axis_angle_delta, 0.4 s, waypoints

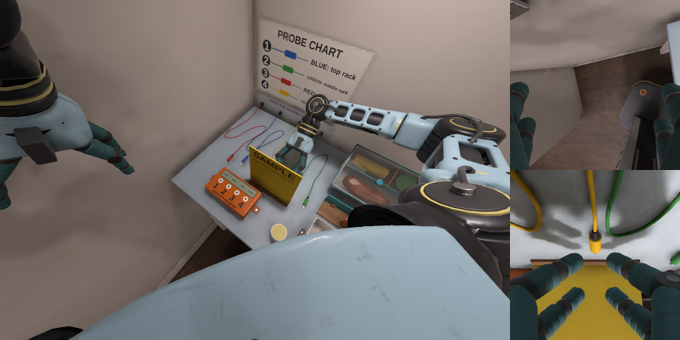R 354 -224 45, -41 59 -69, -82 -58 0, 19, tips 19 -18 131, 19 18 131, -19 18 131, -19 -18 131. L 325 190 335, 7 42 -90, 30 -87 -39, 112, tips 19 66 131, 19 -66 131, -19 -66 131, -19 66 131. Base. Head -20 60. Camera 116 -24 553, 47 -17 -86, -34 -94 0

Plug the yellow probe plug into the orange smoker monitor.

right position: 0.0 -0.2 -1.8; rotation: -0.09 -0.13 0.99 0.3; gripper: 1.9; thumb: 0.0 0.1 0.0; middle: 0.0 0.0 0.0
left position: 0.0 0.0 0.0
base: 0.0 0.0 0.0
